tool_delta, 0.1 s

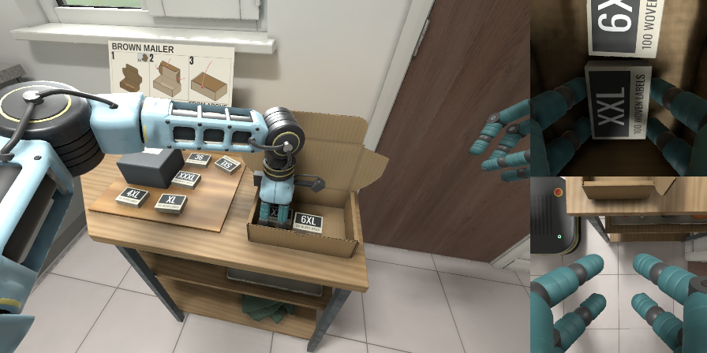R 344 222 272, -39 92 8, 20 0 98, 21, tips 19 -19 131, 19 19 131, -19 19 131, -19 -19 131. L 25 436 336, -1 100 0, -20 -1 -98, 40, tips 19 28 130, 19 -28 131, -19 -28 131, -19 29 131. Base. Head 11 43. Camera 458, 0 68 73, 100 0 0

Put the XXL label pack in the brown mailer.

R500500500500500500501t500500500i500500500m500500500r500500500 L500500504501501500485t500490498i500515496m500514496r500486497 B500500500
